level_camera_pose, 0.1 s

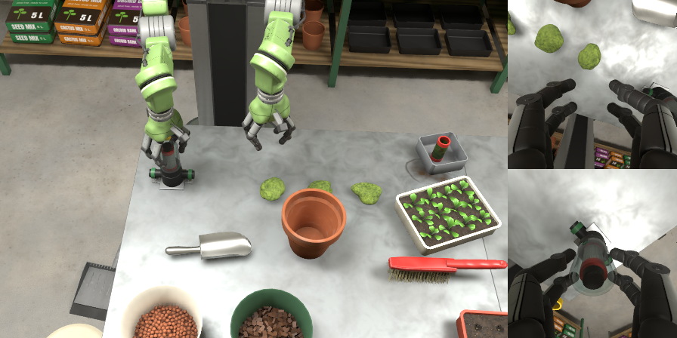R -206 1103 871, -1 100 0, -67 0 -74, 45, tips 19 -29 146, 18 31 146, -18 30 146, -18 -28 146. L 54 1025 858, 0 100 0, -95 0 -32, 44, tips 19 30 147, 18 -31 147, -18 -30 147, -18 30 147. Base. Camera 2110, 1 80 60, 100 -2 0
R448776468499600500433500426045t500500500i500500500m500500500r500500500 L513756465500600500405500468044t500500500i500500500m500500500r500500500 B500500500

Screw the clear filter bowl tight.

R448767468500600500433500426063t500487500i500511500m500512500r500486500
